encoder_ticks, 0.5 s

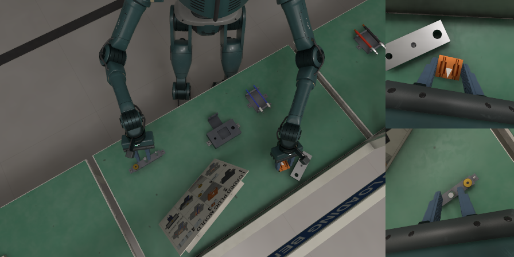R joints 41 33 -31 82 -141 80 14, 604 -286 95, 42 5 -90, 11 -99 0, 31. L joints 50 27 -52 62 -146 68 45, 641 282 24, 41 14 -90, 30 -95 0, 46. Torso joints 372. Base. Camera 806 -110 1117, -29 2 -96, 3 100 1
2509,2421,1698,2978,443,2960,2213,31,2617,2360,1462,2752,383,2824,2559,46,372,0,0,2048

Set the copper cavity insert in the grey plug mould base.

2509,2421,1698,2978,443,2960,2213,31,2603,2360,1451,2914,344,2956,2691,36,372,0,0,2048
